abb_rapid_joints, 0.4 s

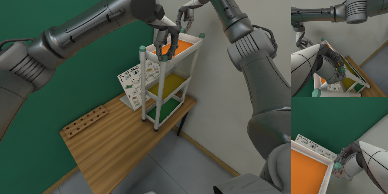R joints 77 52 -27 56 71 -87 -11, 811 -423 548, 0 0 -100, 91 42 0, 22, tips 15 31 134, 26 70 135, 6 70 135, -11 46 60. L joints 91 18 -48 100 77 -82 29, 538 -208 549, 0 0 -100, -34 94 0, 22, tips 15 -31 134, 27 -67 136, 6 -70 135, -11 -47 60. Torso joints 690. Base. Head -15 45. Camera 135 -24 771, 68 -18 -71, -26 -97 0
T_ROB_R: MoveAbsJ [77.3,52.1,-27.0,56.1,71.5,-87.1,-11.4], vmax, fine, tool0;
T_ROB_R: g_MoveTo 22.4;
T_ROB_R: Set_thumb [15.3,31.0,134.0];
T_ROB_R: Set_index [26.4,69.5,135.3];
T_ROB_R: Set_middle [5.7,69.6,135.0];
T_ROB_R: Set_ring [-10.8,46.4,60.0];
T_ROB_L: MoveAbsJ [91.0,17.8,-48.3,100.1,77.1,-81.5,28.6], vmax, fine, tool0;
T_ROB_L: g_MoveTo 21.7;
T_ROB_L: Set_thumb [15.3,-30.7,134.0];
T_ROB_L: Set_index [26.6,-66.7,135.9];
T_ROB_L: Set_middle [6.5,-70.5,135.1];
T_ROB_L: Set_ring [-10.7,-46.9,60.3];
Set_torso [690.0];
Set_base [0.0,0.0,0.0];
Set_head [-15.1,45.1];

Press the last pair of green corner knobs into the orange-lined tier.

T_ROB_R: MoveAbsJ [81.0,51.7,-27.4,53.3,71.4,-89.0,-12.0], vmax, fine, tool0;
T_ROB_R: g_MoveTo 34.8;
T_ROB_R: Set_thumb [14.2,26.0,133.7];
T_ROB_R: Set_index [26.5,74.9,135.3];
T_ROB_R: Set_middle [6.7,75.0,135.0];
T_ROB_R: Set_ring [-10.8,44.4,65.0];
T_ROB_L: MoveAbsJ [93.8,17.9,-46.4,98.3,79.5,-83.1,28.4], vmax, fine, tool0;
T_ROB_L: g_MoveTo 35.1;
T_ROB_L: Set_thumb [14.2,-26.7,133.6];
T_ROB_L: Set_index [25.7,-75.1,134.9];
T_ROB_L: Set_middle [6.5,-76.4,135.2];
T_ROB_L: Set_ring [-10.7,-44.9,65.3];
